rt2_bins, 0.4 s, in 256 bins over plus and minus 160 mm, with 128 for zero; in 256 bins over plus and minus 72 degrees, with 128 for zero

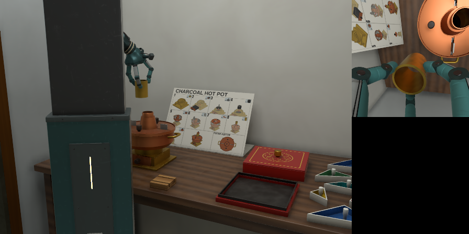R 439 -142 323, 16 -20 -97, -37 90 -25, 53, tips 0 -34 152, 30 17 152, -30 17 152. Base. Camera -1178 -171 542, 97 -8 -23, -8 -100 0

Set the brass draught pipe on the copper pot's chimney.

0 54 114 115 128 128 104 190 128 128 128 128 128 128 128 128 128 128 128 128
